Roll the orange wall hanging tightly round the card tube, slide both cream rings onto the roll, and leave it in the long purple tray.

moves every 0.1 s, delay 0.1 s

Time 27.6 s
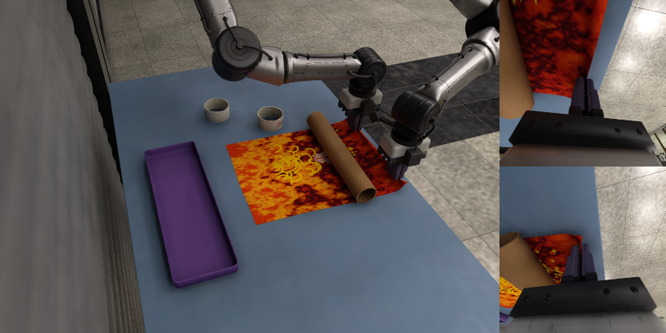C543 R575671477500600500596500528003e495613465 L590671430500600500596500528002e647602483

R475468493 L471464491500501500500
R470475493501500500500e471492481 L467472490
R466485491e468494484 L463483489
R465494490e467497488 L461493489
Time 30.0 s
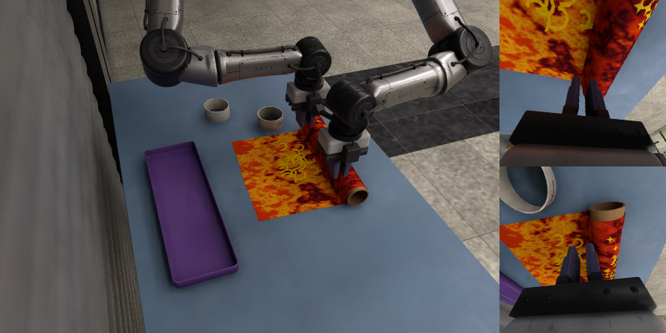C543 R541661465500600500596500528012e460609454 L555660420500600500596500528012e624611465

R521499502 L530500513
R508500499 L513500505
R500500499
hold
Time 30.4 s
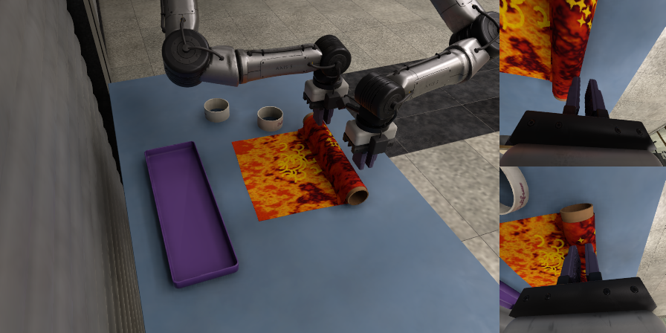C543 R550660467500600500596500528012e469609454 L568660425500600500596500528012e635608472

hold
hold
hold
hold
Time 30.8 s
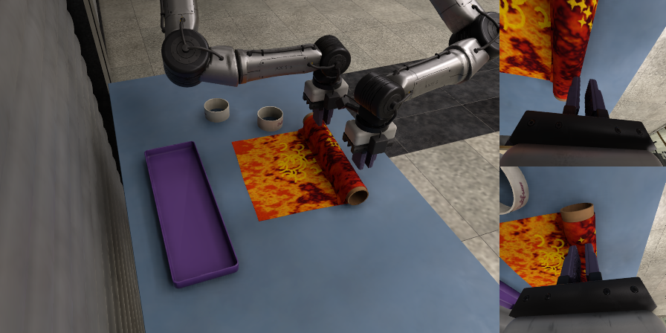C543 R550661467500600500596500528012e469609454 L568660425500600500596500528012e635608472

R501500500 L501501500
R502500501 L503501501500499500500 B500500498
R503500501500499500500 L505500502 B500500495
R503500502500498500500 L506500503500498500500 B500500491
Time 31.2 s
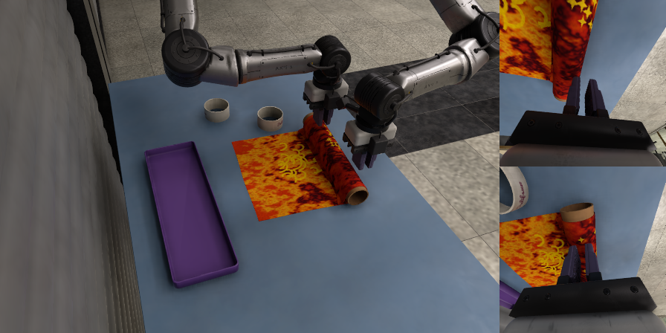C543 R550661467500600500596500528012e469609455 L568660425500600500596500528012e635608472

R505500502500498500500 L508500504500498500500 B500500489
R506500503500497500500 L510500504500497500500 B500500487
R508500504500497500500e508497498 L512499505500497500500 B500500485
R508500504500497500500 L513500506500496500500 B500500482
